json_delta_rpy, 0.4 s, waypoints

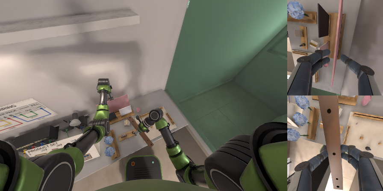R 333 8 1088, 8 23 -97, 63 -77 -13, 27, tips 0 -24 145, 12 21 146, -12 21 146. L 678 282 1064, -15 -6 -99, 92 36 -16, 24, tips 0 21 145, 12 -20 146, -12 -20 146. Base. Camera 108 -4 1831, 60 -4 -80, -6 -100 0

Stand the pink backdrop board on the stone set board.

{"right": {"position": {"x": 0.1, "y": 0.1, "z": 0.5}, "grip": 0.10, "thumb": {"thumb_x": 0.0, "thumb_y": 13.6, "thumb_z": -3.8}, "index": {"index_x": 0.0, "index_y": -12.5, "index_z": -4.0}, "middle": {"middle_x": 0.0, "middle_y": -12.5, "middle_z": -4.0}}, "left": {"position": {"x": -3.6, "y": -3.1, "z": -47.4}, "rotation": {"roll": 0.0, "pitch": -0.5, "yaw": 0.0}, "grip": 0.20, "thumb": {"thumb_x": 0.0, "thumb_y": 0.2, "thumb_z": 0.1}, "index": {"index_x": 0.0, "index_y": -0.3, "index_z": 0.1}, "middle": {"middle_x": 0.0, "middle_y": -0.3, "middle_z": 0.1}}}
